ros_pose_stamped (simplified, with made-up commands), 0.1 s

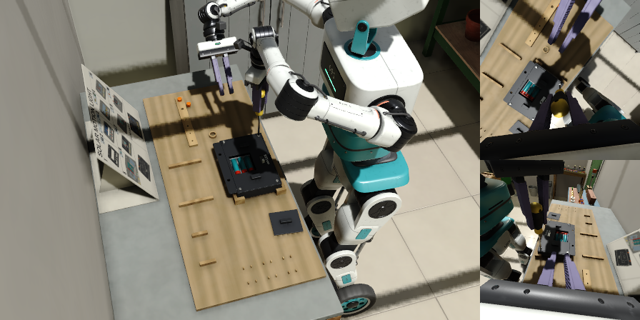R 427 -177 1048, -6 76 -64, 100 8 0, 20. L 337 -81 1064, 0 0 -100, -64 -76 0, 33. Base. Camera 665 1165 2312, -13 -63 -76, -98 20 0
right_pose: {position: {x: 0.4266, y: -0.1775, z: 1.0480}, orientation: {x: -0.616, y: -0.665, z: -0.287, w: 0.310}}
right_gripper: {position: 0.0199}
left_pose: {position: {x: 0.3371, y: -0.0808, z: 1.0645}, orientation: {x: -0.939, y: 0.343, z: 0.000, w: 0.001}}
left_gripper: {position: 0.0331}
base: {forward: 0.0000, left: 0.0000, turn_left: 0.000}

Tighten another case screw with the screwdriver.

right_pose: {position: {x: 0.4266, y: -0.1775, z: 1.0478}, orientation: {x: -0.616, y: -0.665, z: -0.287, w: 0.310}}
left_pose: {position: {x: 0.3371, y: -0.0808, z: 1.0685}, orientation: {x: -0.941, y: 0.339, z: 0.000, w: 0.001}}
left_gripper: {position: 0.0004}
base: {forward: 0.0002, left: -0.0001, turn_left: 0.000}
